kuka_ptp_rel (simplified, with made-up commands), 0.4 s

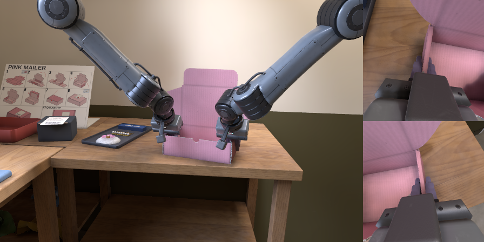R joints 17 15 -112 69 50 -55 72, 266 -65 834, 63 -4 -77, -5 -100 1, 15. L joints -10 25 -64 78 37 -27 40, 274 154 827, 62 -2 -79, -5 -100 -1, 13. Torso joints 706. Base. Camera -635 -127 1130, 94 26 -24, 27 -96 2

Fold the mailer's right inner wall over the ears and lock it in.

R: PTP_REL {A1 -1.32, A2 -1.55, A3 1.15, A4 -4.04, A5 -2.05, A6 2.13, A7 1.77}
R: GRIP(10.6)
L: PTP_REL {A1 -0.08, A2 0.22, A3 0.01, A4 0.23, A5 0.02, A6 -0.06, A7 -0.02}
L: GRIP(3.7)
